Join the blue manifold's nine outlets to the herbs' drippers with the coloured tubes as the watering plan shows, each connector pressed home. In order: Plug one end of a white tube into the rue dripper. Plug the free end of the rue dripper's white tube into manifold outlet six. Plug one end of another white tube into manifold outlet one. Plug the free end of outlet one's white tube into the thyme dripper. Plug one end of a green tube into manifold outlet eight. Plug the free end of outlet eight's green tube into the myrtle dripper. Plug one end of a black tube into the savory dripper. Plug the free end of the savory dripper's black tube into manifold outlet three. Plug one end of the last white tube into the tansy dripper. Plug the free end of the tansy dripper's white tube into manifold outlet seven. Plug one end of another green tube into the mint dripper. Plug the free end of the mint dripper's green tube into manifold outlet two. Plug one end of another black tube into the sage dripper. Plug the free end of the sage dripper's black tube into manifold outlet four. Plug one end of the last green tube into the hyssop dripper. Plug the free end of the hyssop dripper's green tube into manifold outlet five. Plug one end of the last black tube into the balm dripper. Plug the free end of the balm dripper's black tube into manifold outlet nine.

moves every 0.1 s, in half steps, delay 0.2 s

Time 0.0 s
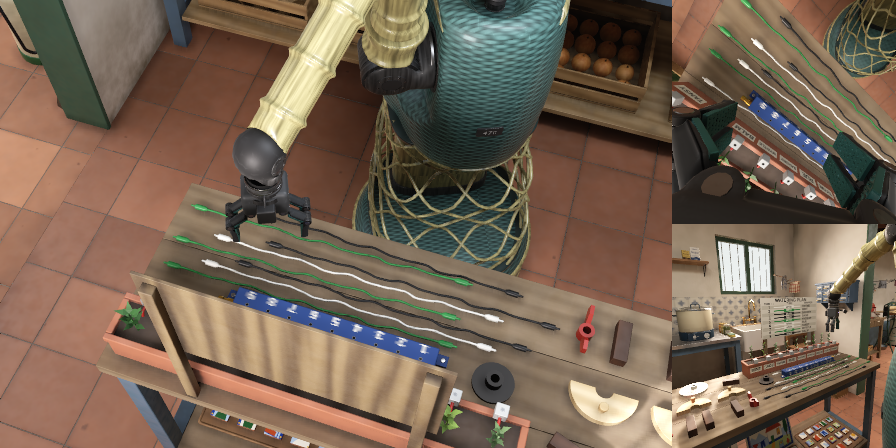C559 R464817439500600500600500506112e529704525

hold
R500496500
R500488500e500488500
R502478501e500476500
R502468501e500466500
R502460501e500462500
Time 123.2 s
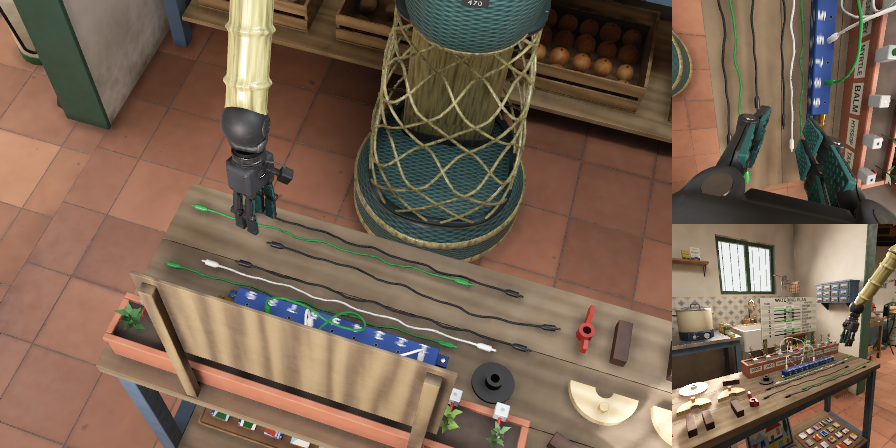C559 R452839459500598482445484418044e471689544

R487568483523474506500
R493566485519476507500
R497552490511484504500
R499534496506492502500
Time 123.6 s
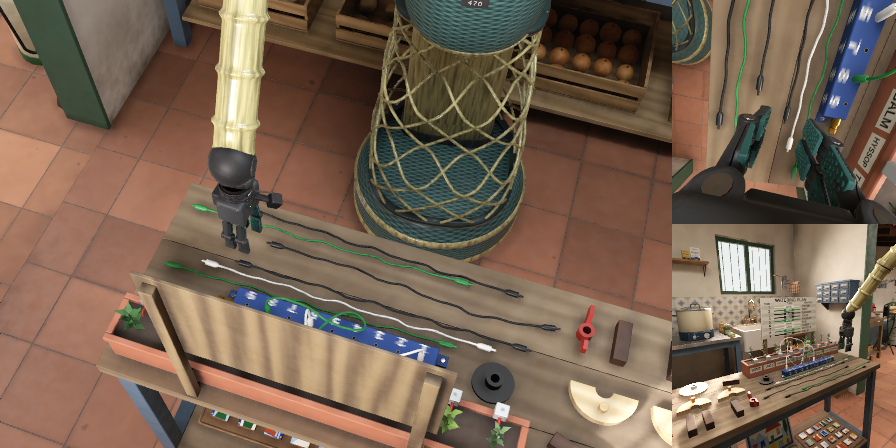C559 R447853455497600499464498407044e471703531

R501518498
R501510498
hold
hold
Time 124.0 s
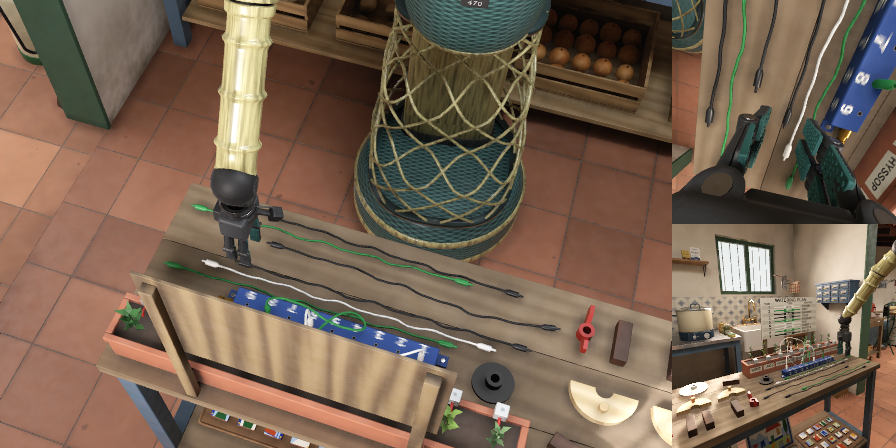C559 R447858454497600502467501406044e471707527

hold
R510516497500500500476
R515532493
R518546492e502530477
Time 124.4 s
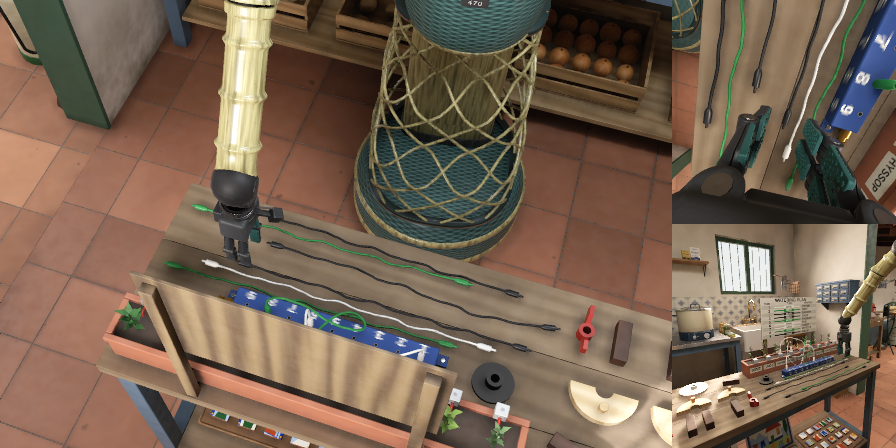C559 R448860454497600502467500406038e471708526

R515546493e500532477
R510542497e501528479
R505530498e501520485
R504518506e502508494
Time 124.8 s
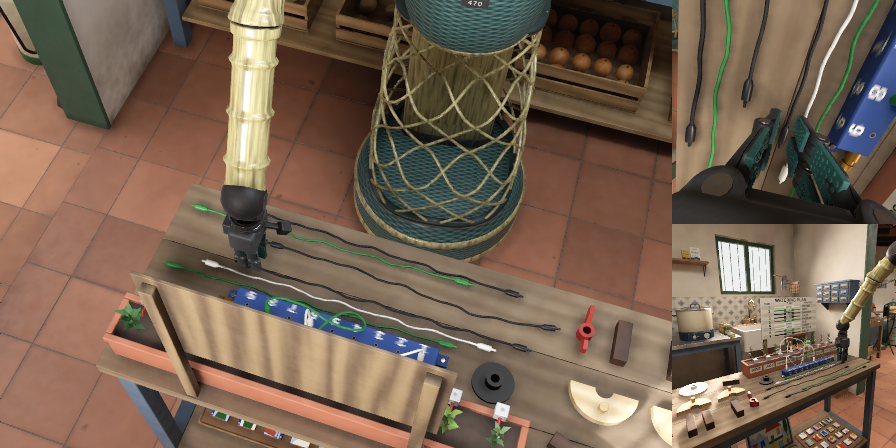C559 R451870453497600502467501406020e472715521

R505504510e501496503
R504498508500502500500e499498502
R501500498
R499508496
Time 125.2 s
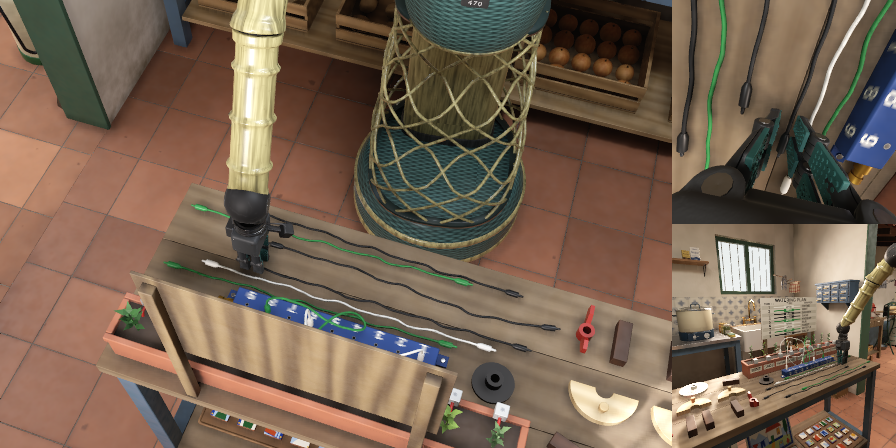C559 R452872454497600502467500406020e472716520

R500512500
R499508502
hold
hold
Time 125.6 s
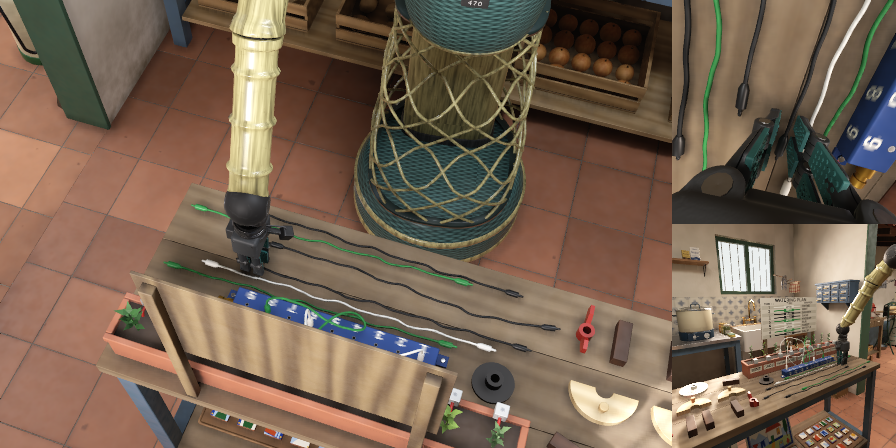C559 R451874453497600502466501406020e472717519

hold
R502504501
R502506501
hold
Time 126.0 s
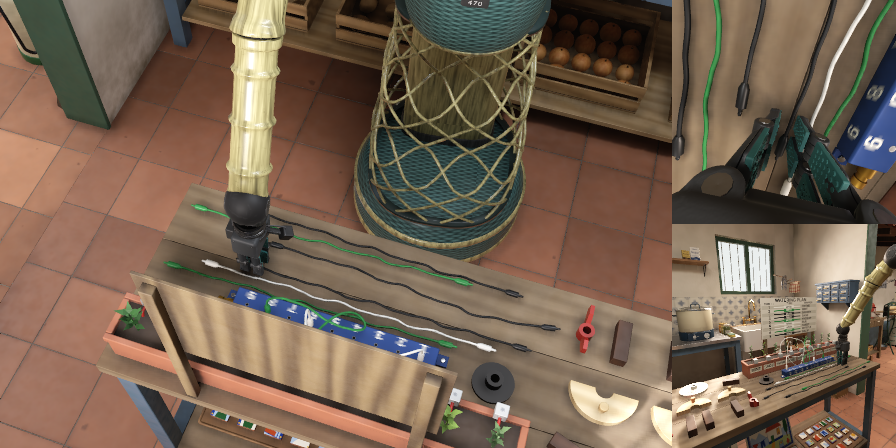C559 R451874453497600502466500406020e472717519

hold
R502506501500500500490
R502506501499500502490
R500506500499500502491
R501506498500500500494
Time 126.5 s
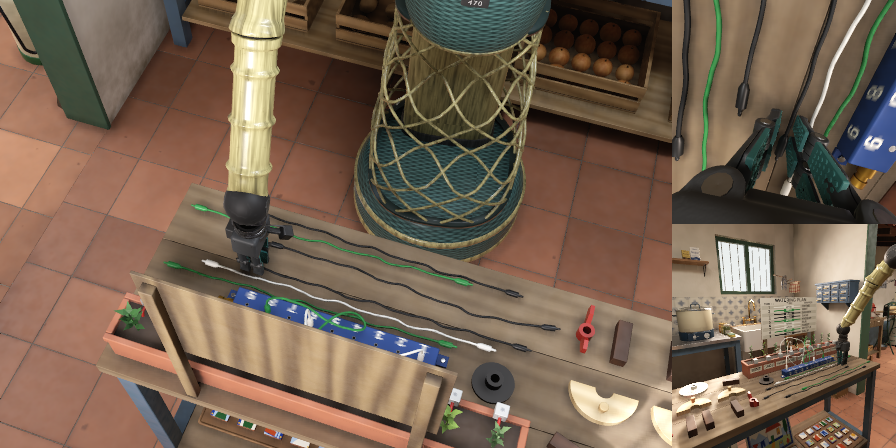C559 R452874454497600501466500406011e472717519

R501506498502500501494
R501506498500500500494
R500492500
R500468500499502502500
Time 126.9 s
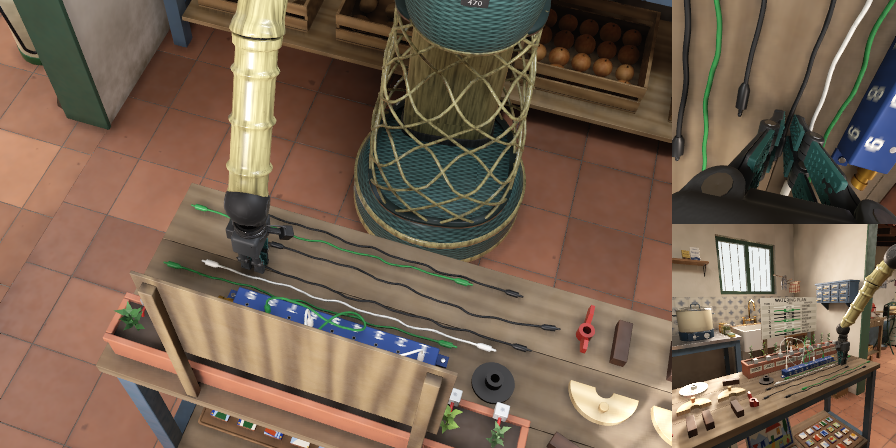C559 R452874453497600501467500406010e471717520

R504438499494508498500
R513416500489516490500e476442555
R518414504484522486500e464442568
R522424504483526483500e466446569
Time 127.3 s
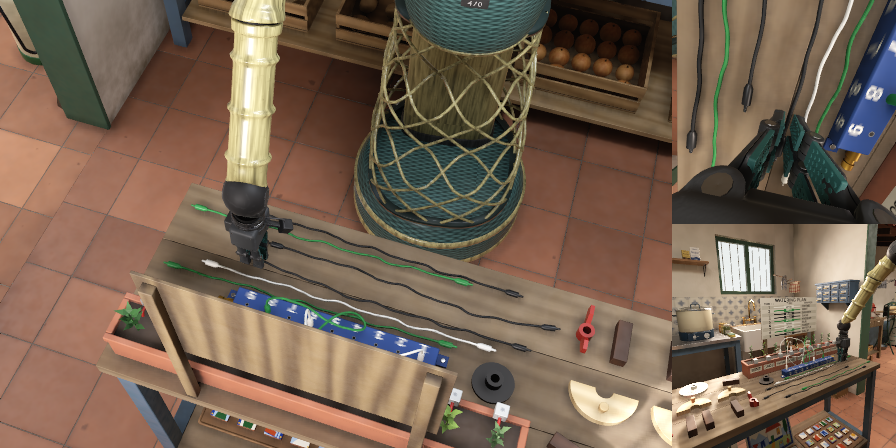C559 R453862453500600497461497408010e471708526

R529432502481528482500e474450565
R538432501480528484500e481450563
R545438504480528486500e488454557
R551446500480530486500e497458548
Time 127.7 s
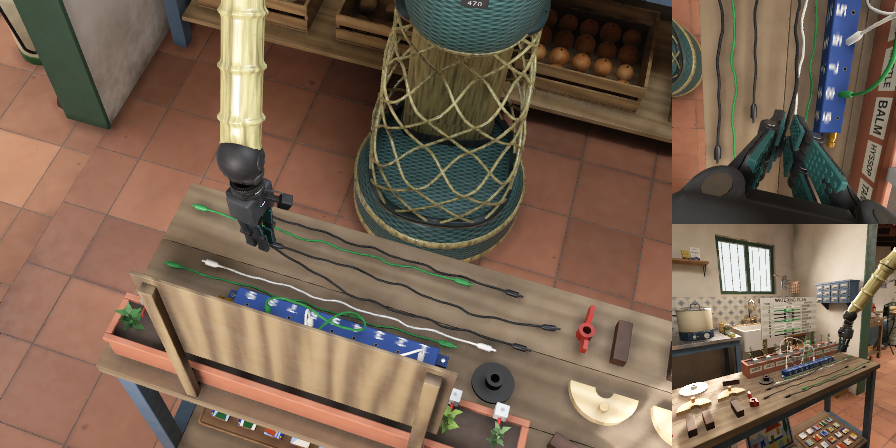C559 R458848454508598483444491418010e466699537

R560460494479528488500e504468536
R568474489479528488500e511476521
R573484486476528489500
R576490485476528489500
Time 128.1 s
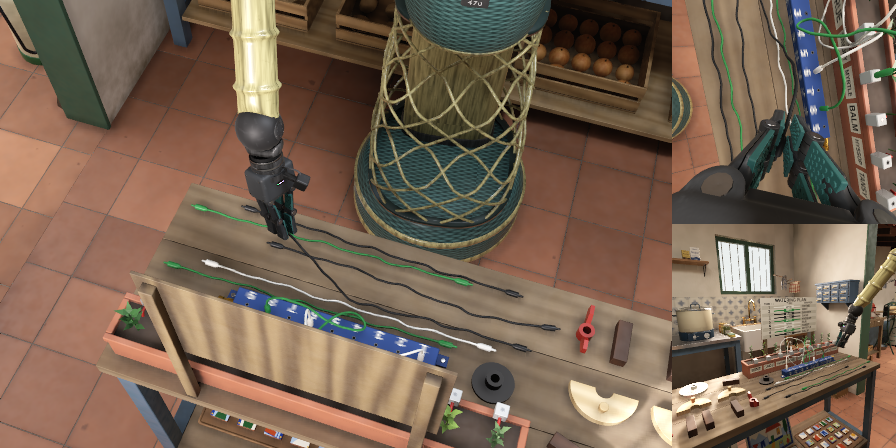C559 R472837453512592463424485437010e467689548

R576492485476526489500
R576494485474526490500
R576494485473526492500
R576494483473526492500e527506474
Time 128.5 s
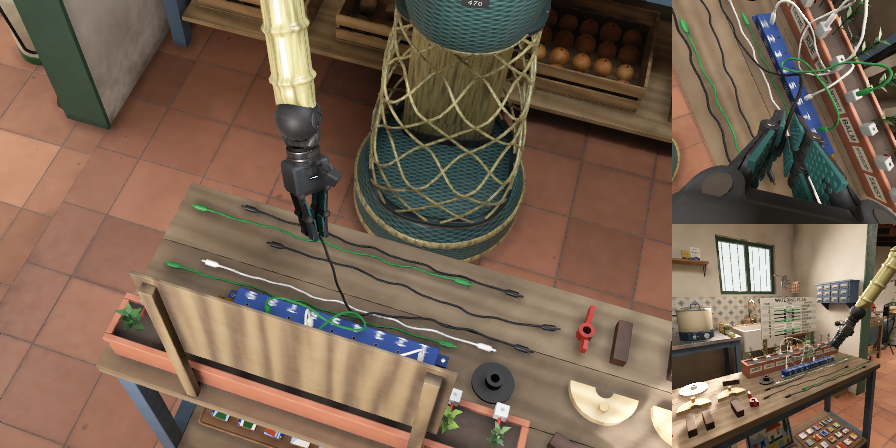C559 R486836450509584447413481455010e471687548

R577494481472524494500e531510467
R575494481472524494500e527518461
R563494468470524493500e524528453
R546498451468522495500e517540447
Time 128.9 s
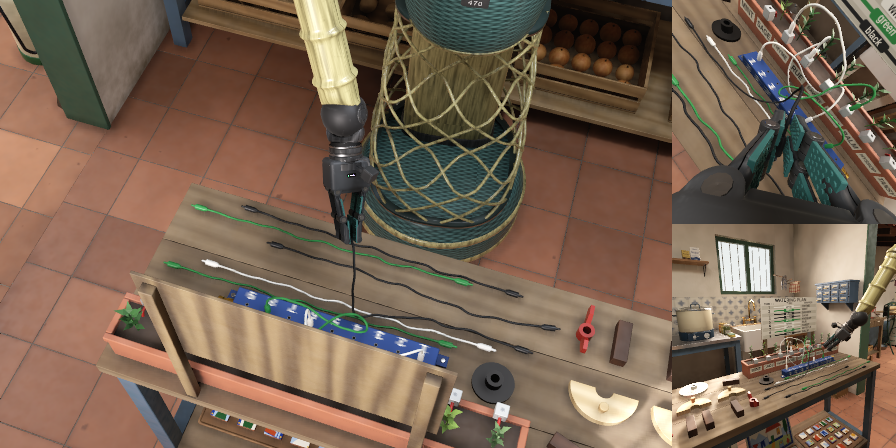C559 R505834445500569428404479480010e478689540

R523500436468520495500e507552445
R503500427468520495500
R492500423467520497500
R486502422465520496500
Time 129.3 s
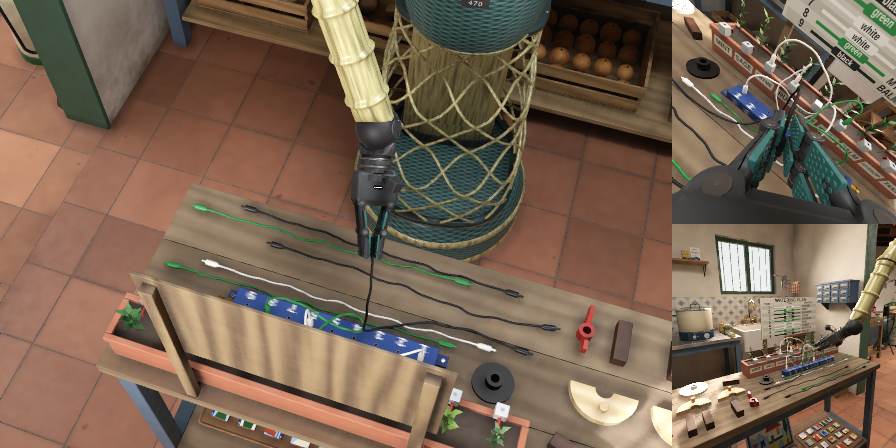C559 R511833432489551415402481501010e481699529

R486502422465518496500e496572447
R485502424465516496500e504570448
R484502426466516494500e508574450
R483502425464516493500
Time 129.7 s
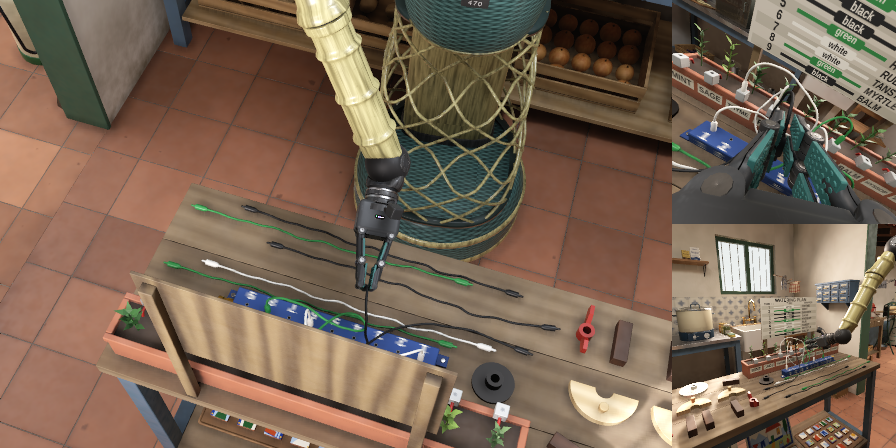C559 R508834415478530407403487519011e481713517

R475504423466516494500
R463506416470514495500e504578461
R449508430480508497500e496558475
R435508461490502498500e476534496
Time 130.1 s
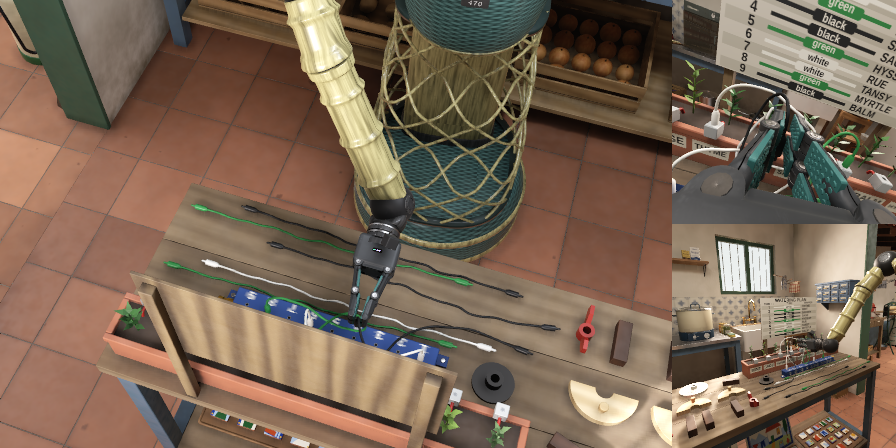C559 R503835398467508406406498533011e482730508

R436504489
R449504505
R469502508
R485502505
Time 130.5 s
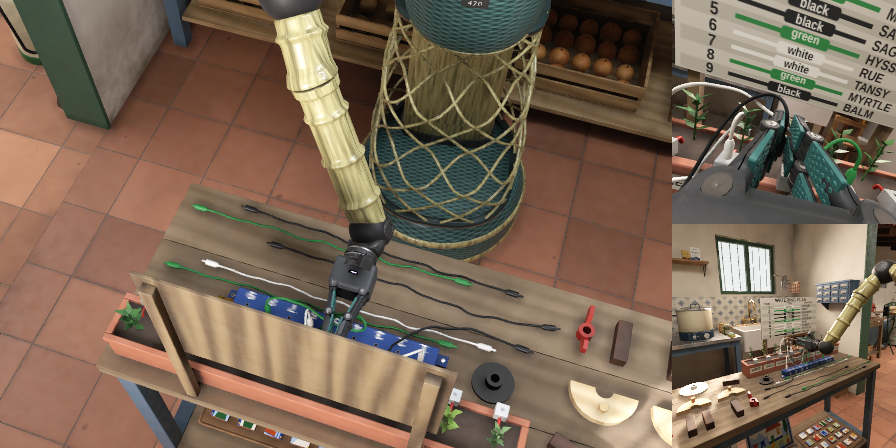C559 R490836394466504406406501534011e476735508

R493500502
hold
hold
hold
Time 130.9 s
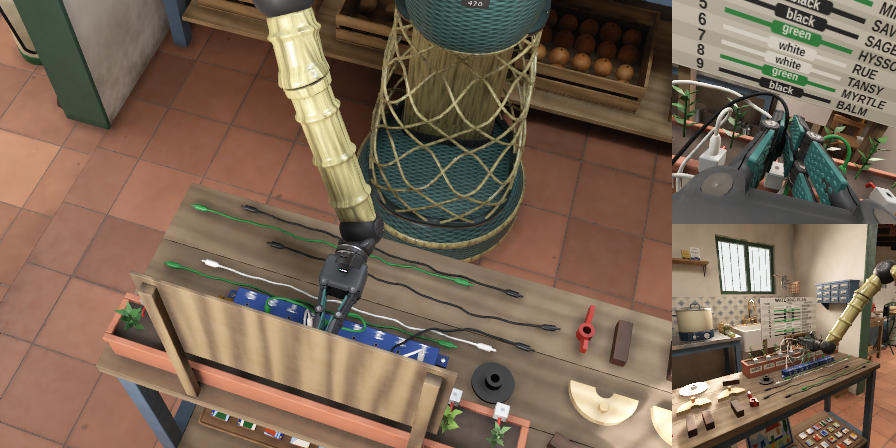C559 R488837394466504406406501534011e474735509

hold
hold
hold
hold
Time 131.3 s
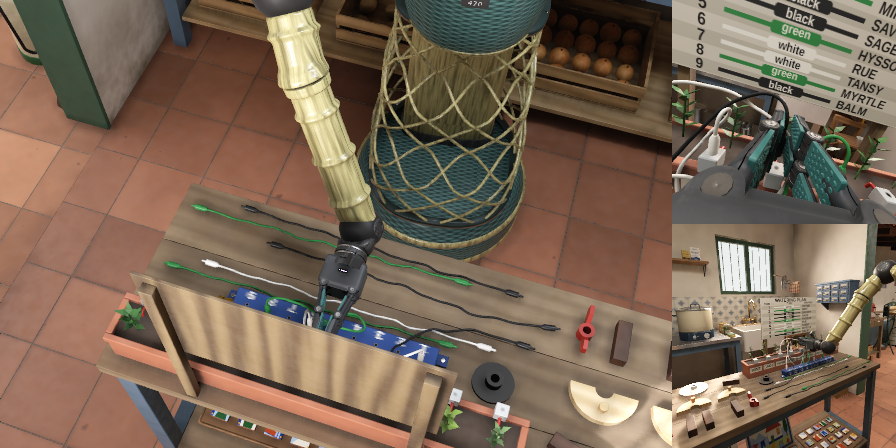C559 R488837394466504406406501534011e474735509

hold
hold
hold
hold
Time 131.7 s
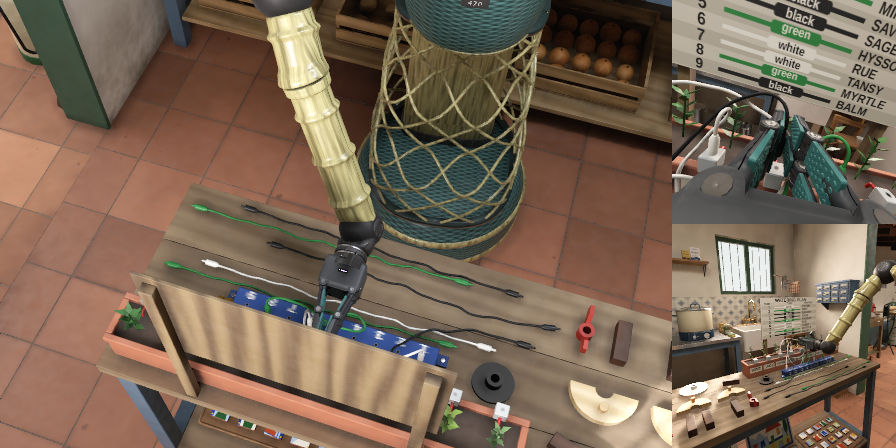C559 R488837394466504406406501534011e474735509

hold
hold
hold
hold
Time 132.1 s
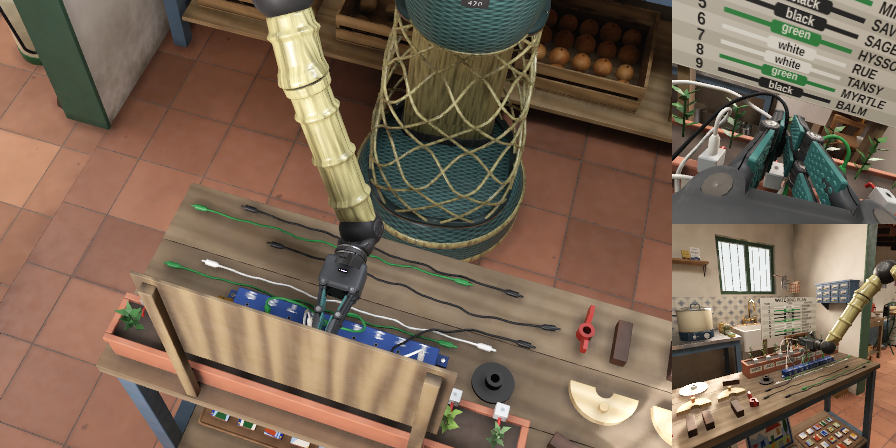C559 R488837394466504406406501534011e474735509

hold
hold
hold
hold
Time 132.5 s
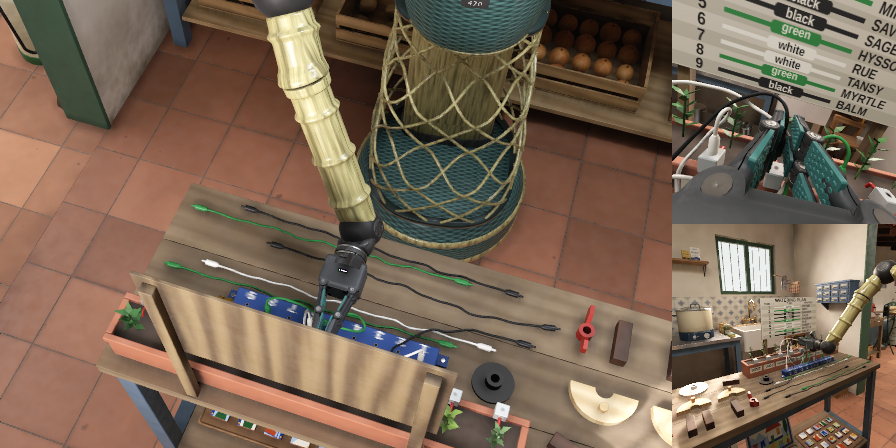C559 R488837394466504406406501534011e474735509

R495504502
R490510503
R491512501
R496512501
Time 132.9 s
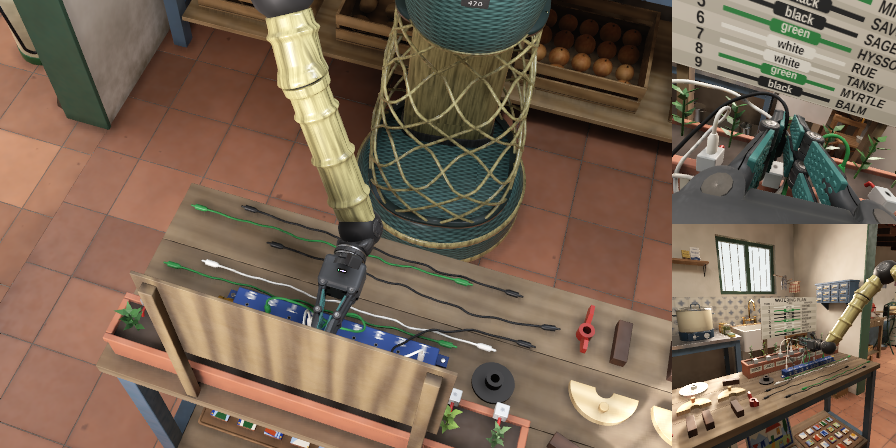C559 R487837395466504406406501534011e474735509

R500514500
R502516501
hold
R501506503
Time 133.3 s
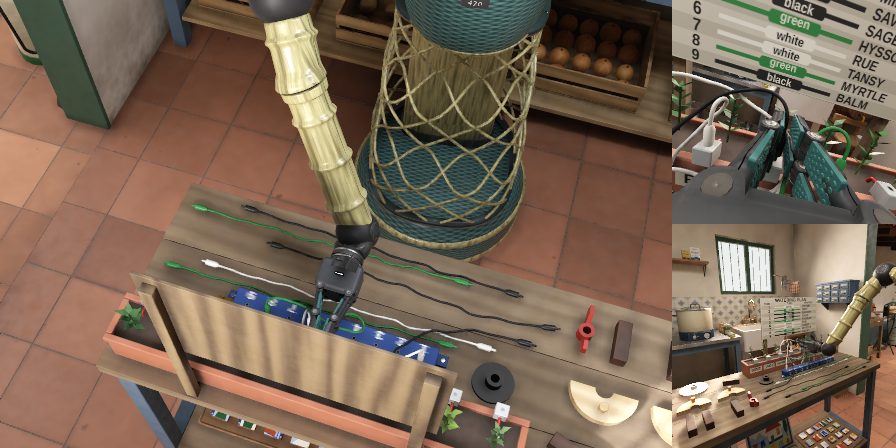C559 R486840394466503406406501534011e473738508

hold
hold
hold
R501510503e508502495
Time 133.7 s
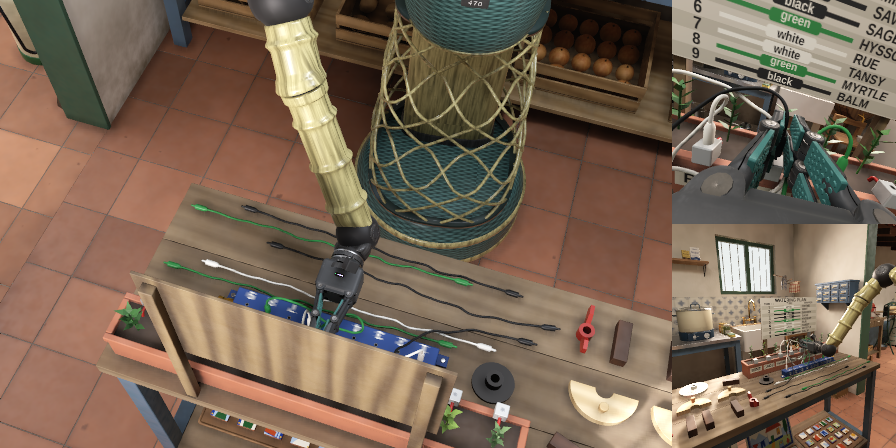C559 R486841394466503406406501534011e473739508

R501518503
R501522503
R501522504
hold
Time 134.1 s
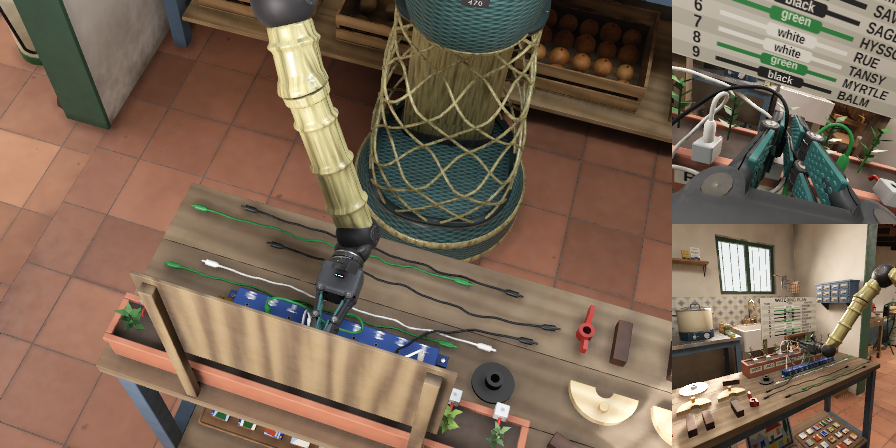C559 R487842395466502406406501534011e474740507

hold
R501506503
R501500503
hold
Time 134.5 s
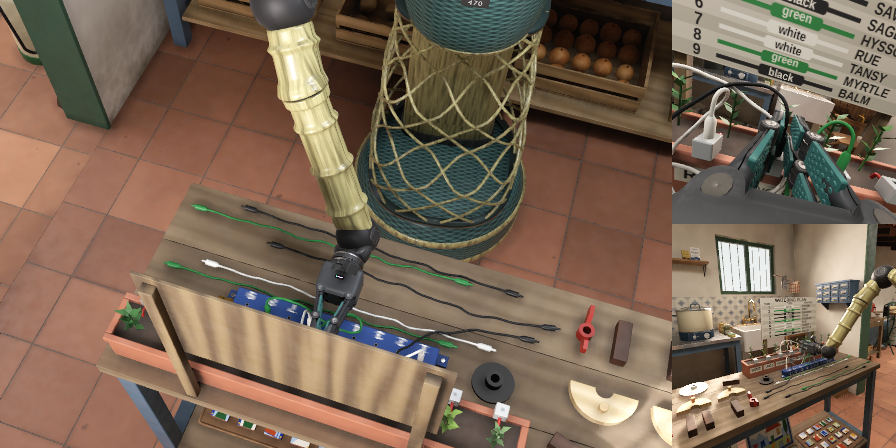C559 R486843395466502406406501534011e474740507

hold
hold
hold
hold
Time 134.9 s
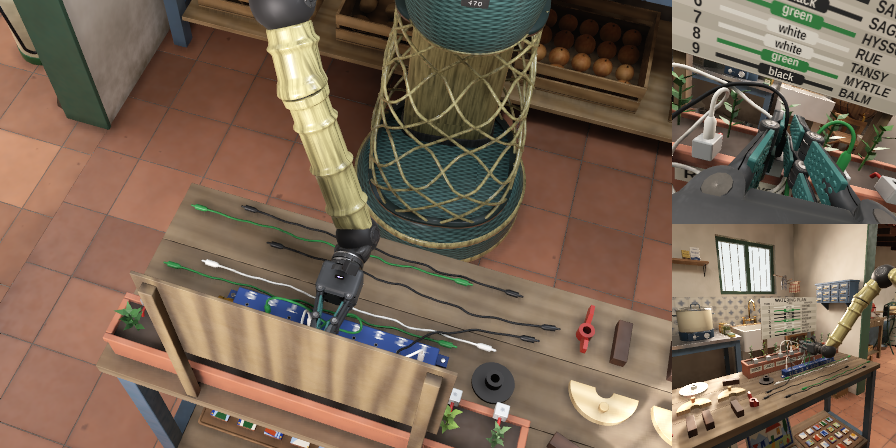C559 R486843394466503406406501534011e474740507

R500498500500500500500
hold
hold
hold
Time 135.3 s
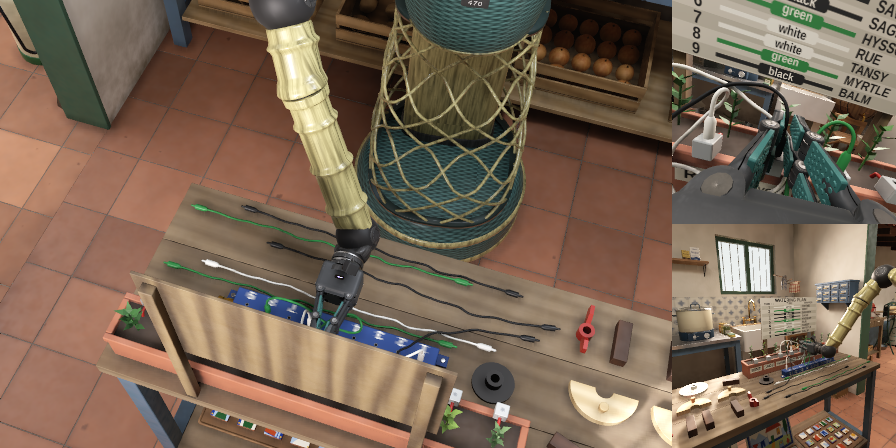C559 R486843394466503406406501534011e474740507

hold
R500498500500500500533
hold
R502500501
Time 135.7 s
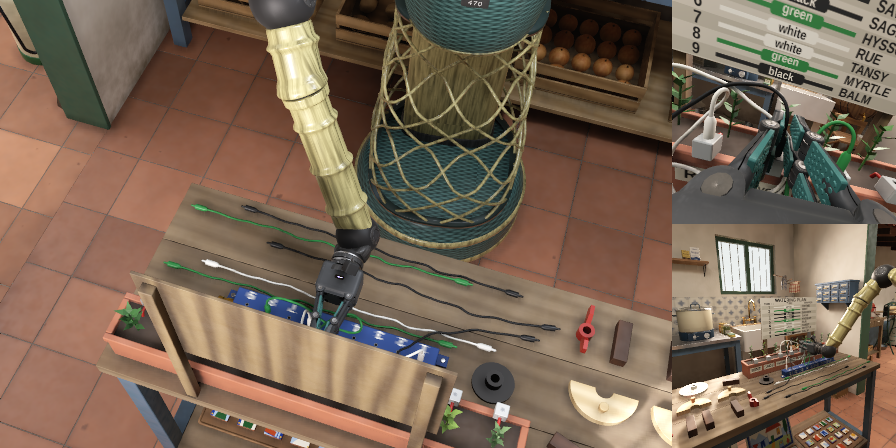C559 R486843394466504406406501534014e474740507

hold
hold
hold
R503500514
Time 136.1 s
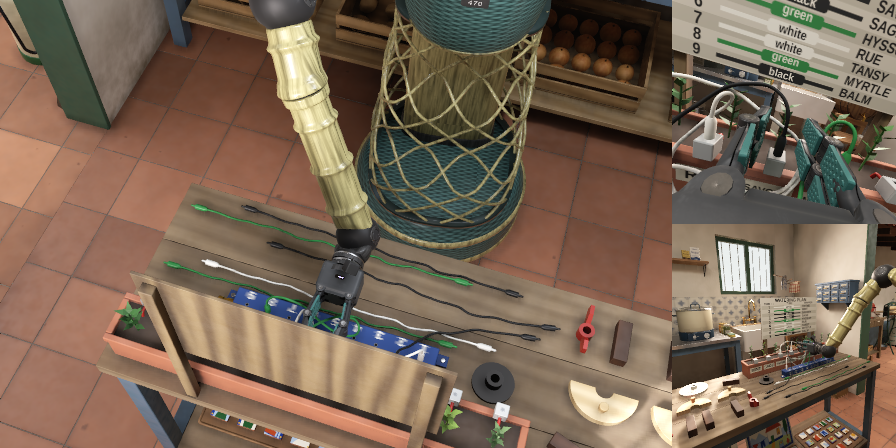C559 R487843394466504406406501534044e474740507

R513498539502502501500
R523496564503502499500e496474511
R531494584506504496500e494466517
R534498593511508487500e487462523
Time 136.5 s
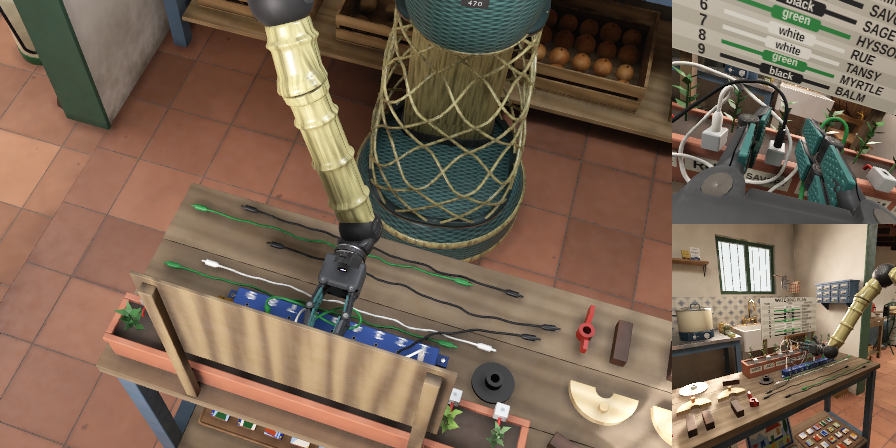C559 R489842402466505406406501534044e473737509

R533498591518512481500e481458529
R532498588523514477500e479456533
R532496586524516475500e479456533
R534494587524518475500e482460532
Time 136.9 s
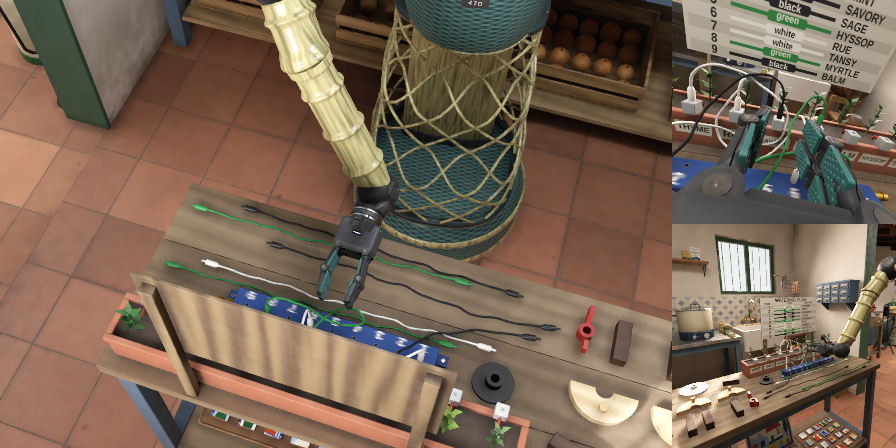C559 R496842423460521411410508542044e469727515

R535494585523518477500e485462531
R544494572523518477500e494468523
R561492548526520475500e511472510
R577492517525522477500
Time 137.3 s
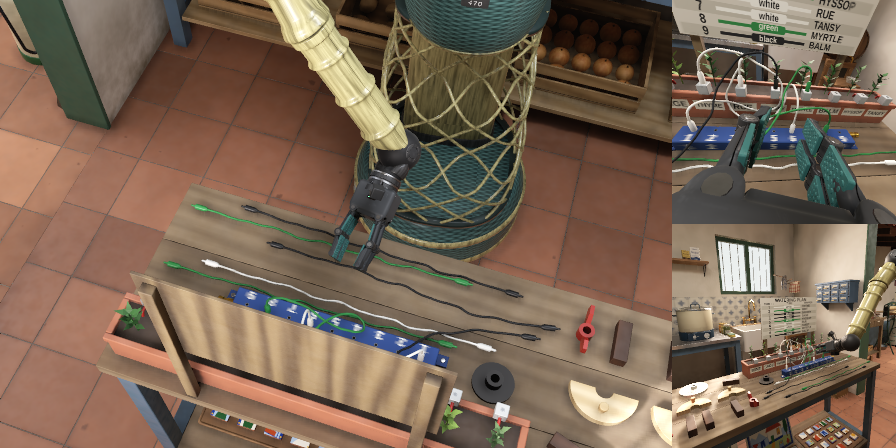C559 R504841441455543422418515555044e466719521

R586494485523522477500
R589496467522522476500
R587496461522522476500
R587496461521524478500
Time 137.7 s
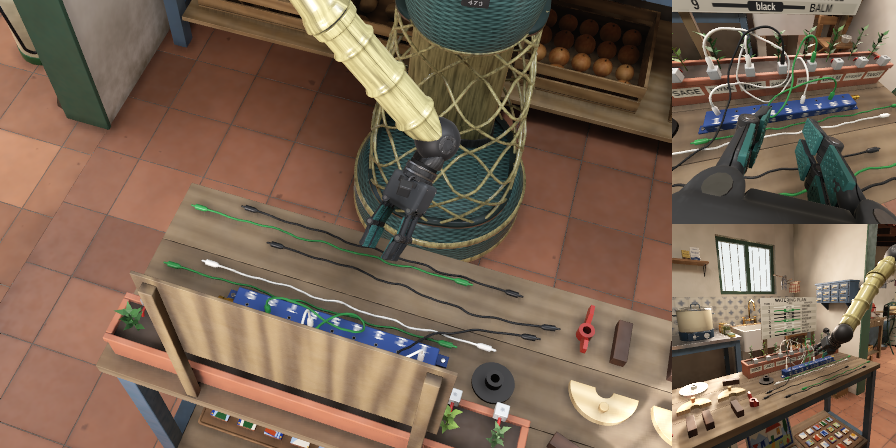C559 R522839440453564439432518571044e474718518

R587494461519524477500
R587496461517524476500
R585496461515524476500
R584496463515526478500
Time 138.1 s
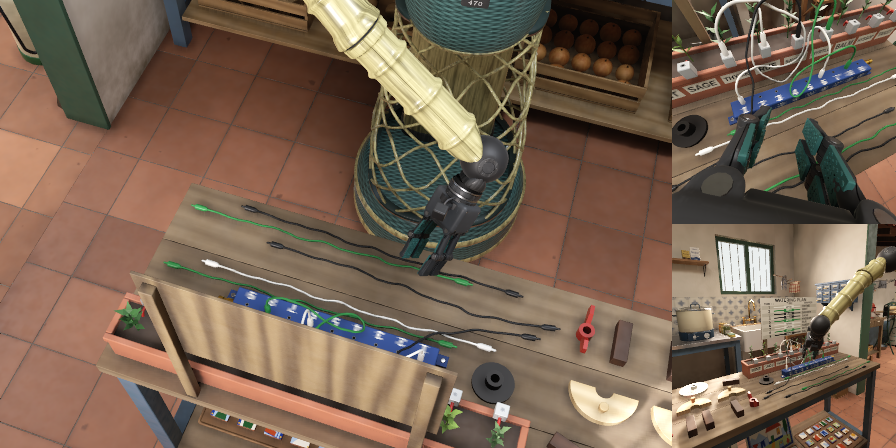C559 R541838431456580459450516585044e484724510

R584496463513526477500
R585496461513526477500
R583496460511526476500
R584496463509526476500
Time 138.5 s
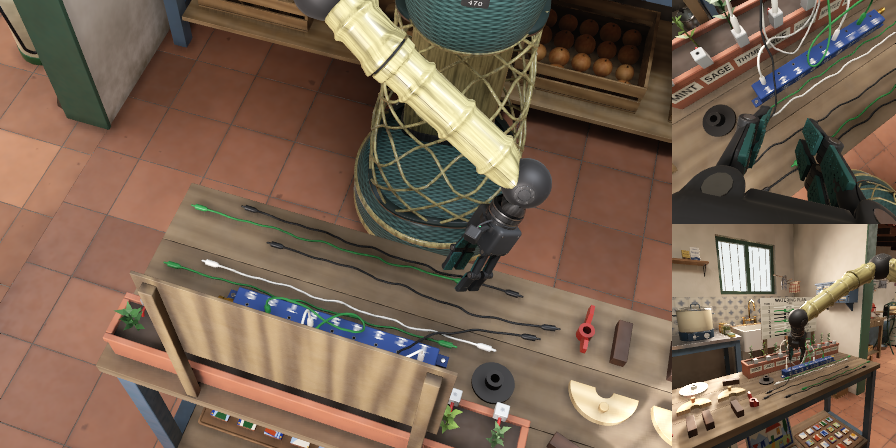C559 R560838423464590477471513595044e495733503

R584496463509528476500
R582498462506528477500
R583502460506526477500
R571518462505526474500
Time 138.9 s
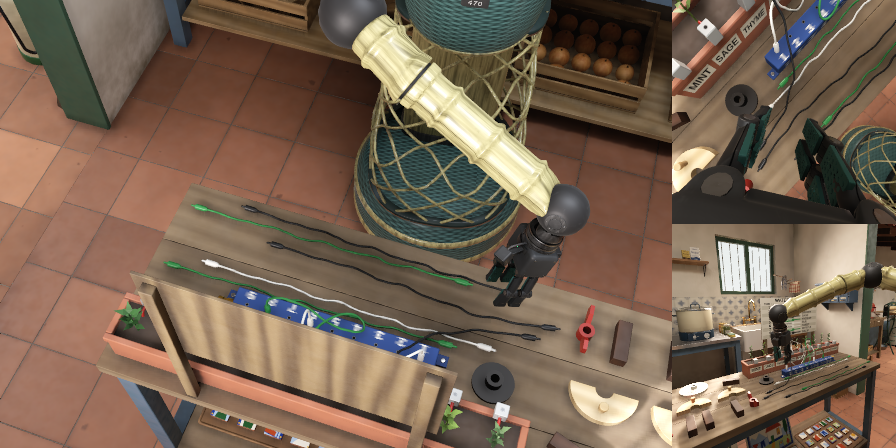C559 R579837414477597490494509599044e507743496

R550546467503526474500
R526568475503526475500
R509578482504522478500
R500570489502516482500
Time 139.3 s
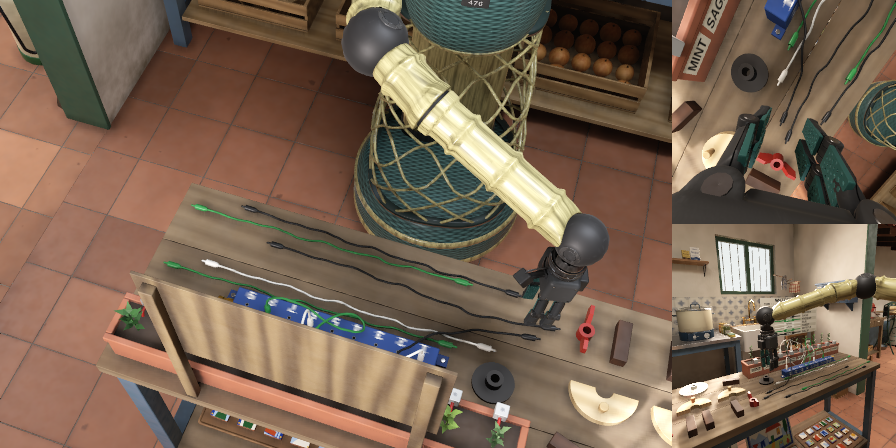C559 R590844408493600497513504599044e513753493

R497550497500510489500
R496530499498504495500
R498516499
R498508499
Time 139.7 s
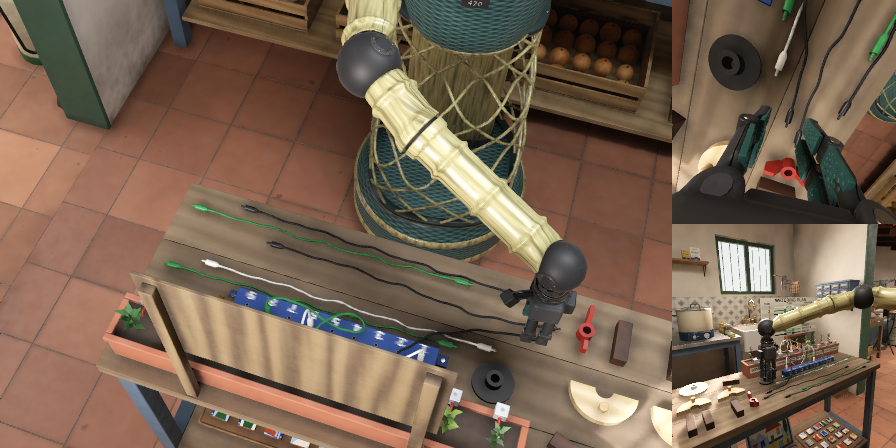C559 R591857406503600499524500597044e511765491

hold
hold
hold
R500500500
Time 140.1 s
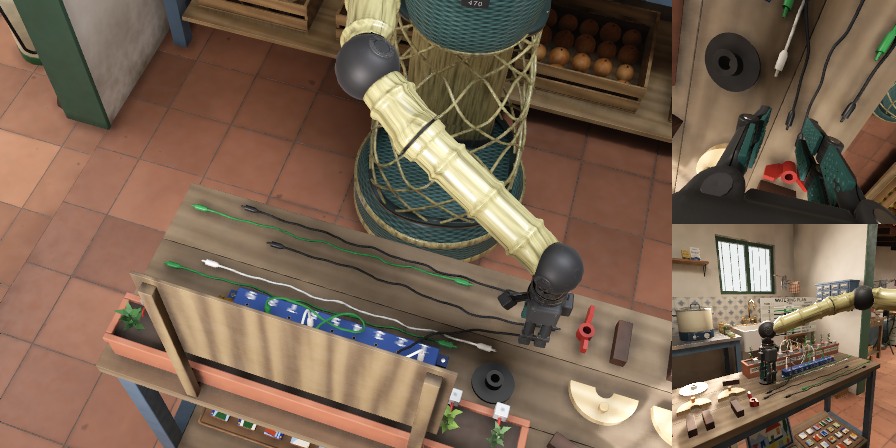C559 R591859405504600499524500597044e510766491

hold
hold
R500500500
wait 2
R495518507500500500476
R490538511500498500500
R487550512500496500500
R489550513
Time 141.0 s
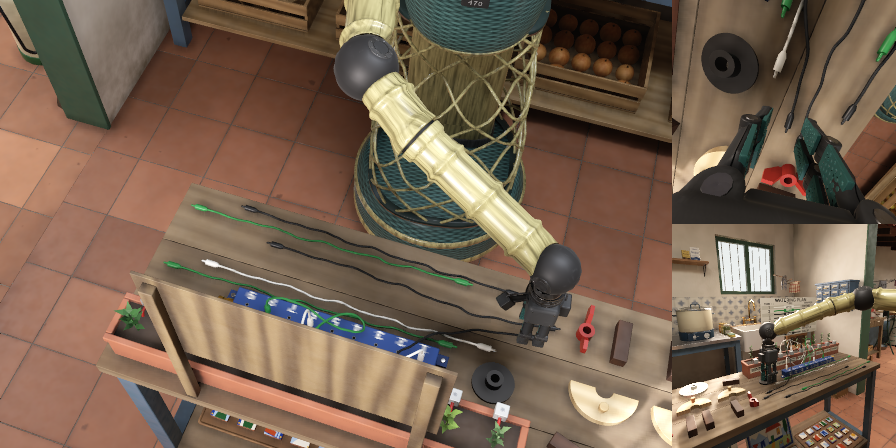C559 R589863407504600499524500597021e509768491

R492540510500498500500
R496530505500498500500
R499526502
R500520500
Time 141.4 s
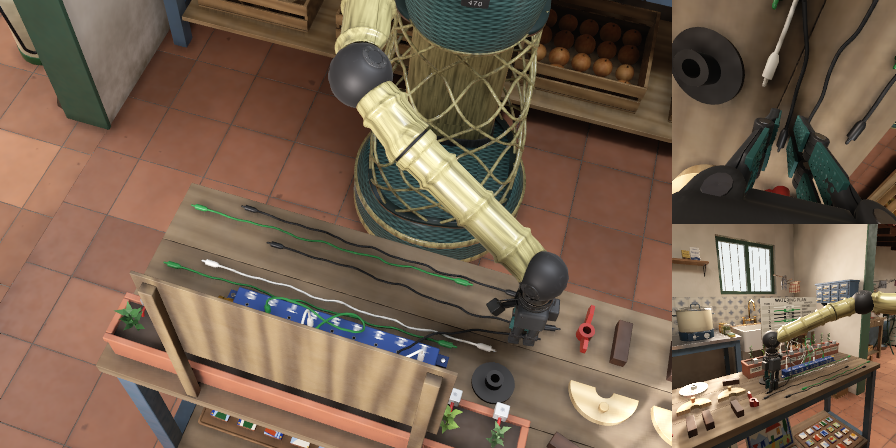C559 R588872409504600499522500598020e508772491

R500510500
hold
hold
R500504500500500500480
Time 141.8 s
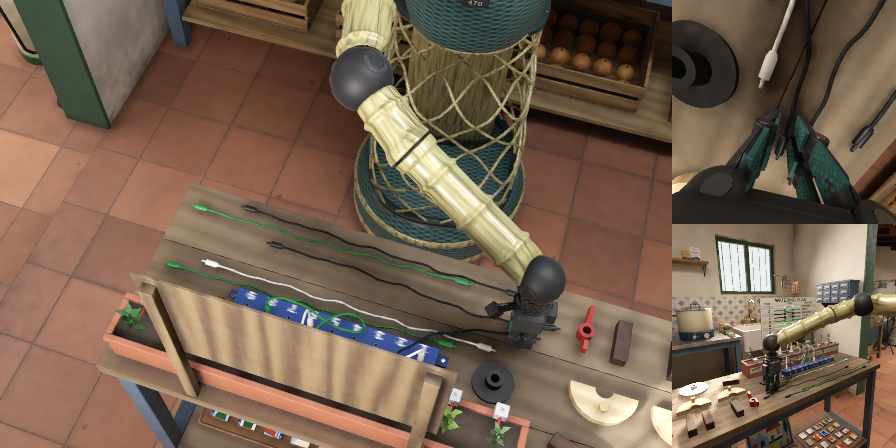C559 R588874409504600499522500598020e508774491

hold
hold
hold
R500490500
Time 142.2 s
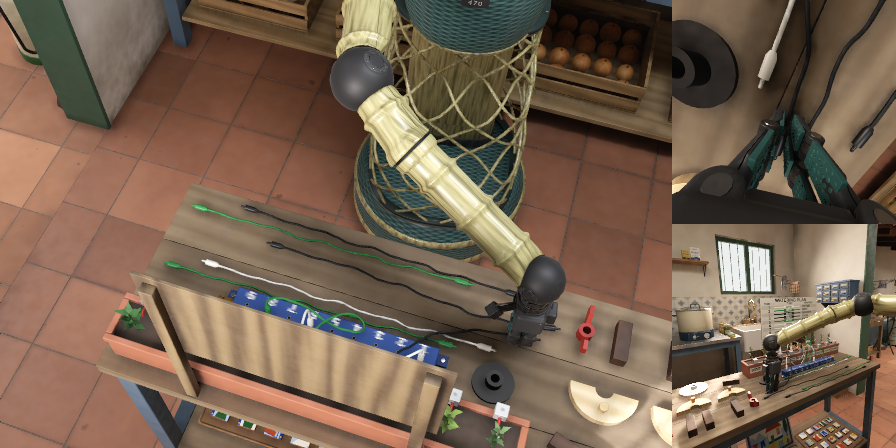C559 R588874409504600499522500598011e508774491

R498466499500498500500
R493436502501494504500
R484416509501488509500
R473418516503482516500
